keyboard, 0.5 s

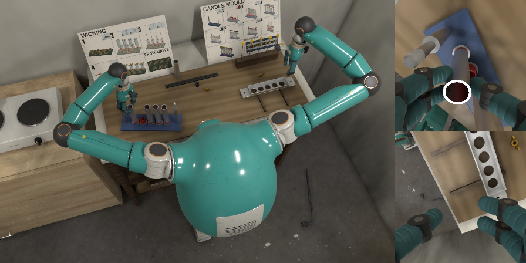R 375 1070 881, -1 100 1, 7 -1 100, 35, tips 0 -27 146, 12 26 147, -12 25 147. L -321 1179 760, 0 100 -3, 52 3 85, 16, tips 0 16 145, 12 -15 146, -12 -18 146. Base. Camera 2193, -2 88 47, 100 2 0

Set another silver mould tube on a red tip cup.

L> f2 z5 thumb 0 21 8 index 0 -16 5 middle 0 -19 6
